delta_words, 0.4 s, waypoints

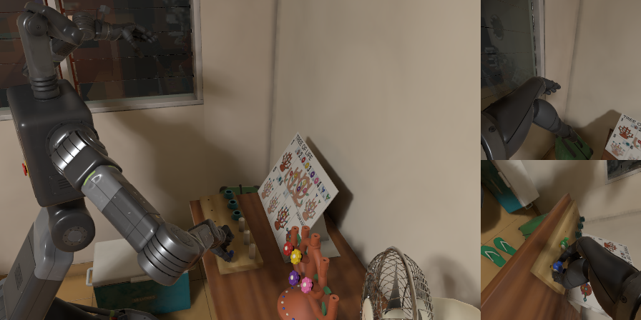R -35 920 1027, 48 87 11, -24 0 97, 8, tips 15 29 124, 16 59 126, 7 44 67, -9 40 59, -21 41 54. L -330 395 1536, 75 66 0, -28 31 -91, 96, tips 15 12 123, 21 -106 124, 4 -106 125, -13 -107 122, -28 -104 102. Base. Camera 971, 0 49 87, 100 -1 0

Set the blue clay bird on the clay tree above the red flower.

R right 10 up 56 near 5 cw 4 close 8t501508498i501490497m500501497r499501498l500500498 L right 0 B500500500
